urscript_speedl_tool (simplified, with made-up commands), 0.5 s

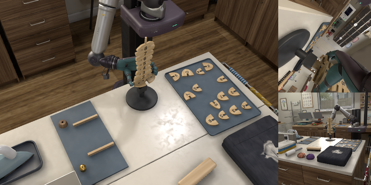R 34 938 899, 60 3 -80, 80 6 60, 96, tips 16 -19 120, 21 113 121, 4 110 124, -13 111 119, -29 107 100. Base. Camera 1950, 1 75 66, 100 -1 0

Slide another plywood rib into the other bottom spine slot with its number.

speedl(in_tool([-0.001, 0.000, 0.000, -0.01, 0.00, 0.01]), a=5)
rq_move(13)
set_thumb([0.000, 0.011, 0.004])
set_index([0.001, -0.005, 0.002])
set_middle([0.000, -0.002, 0.000])
set_ring([0.000, -0.009, 0.001])
set_little([0.002, -0.005, 0.004])
set_base([0.000, 0.000, 0.000])
